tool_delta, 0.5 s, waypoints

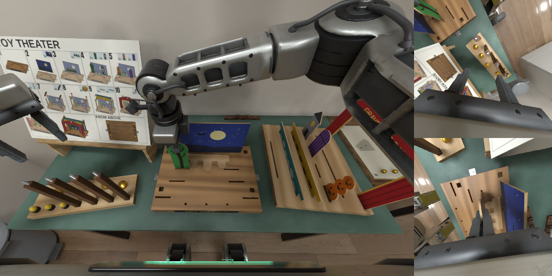R -88 365 251, 1 100 -1, 1 1 100, 3. L -330 246 175, 0 100 0, -71 0 -71, 60. Base. Head 0 52. Camera 532, 0 79 61, 100 0 0

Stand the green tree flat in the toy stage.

R501501510500500500497 L500500500 B500500500 E500500
